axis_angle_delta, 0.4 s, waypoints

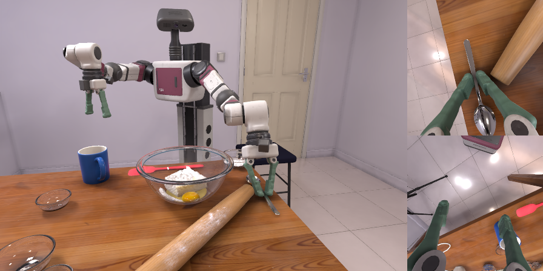R 540 40 169, 0 0 -100, 0 100 0, 100. L 477 669 16, 29 28 -92, 71 -71 0, 7. Camera 1017 857 328, -79 -55 -28, -57 82 0

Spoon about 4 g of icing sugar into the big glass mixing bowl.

right position: 0.0 0.0 0.0
left position: -4.0 -3.4 10.0; rotation: 0.73 -0.68 0.09 25.5; gripper: 0.0
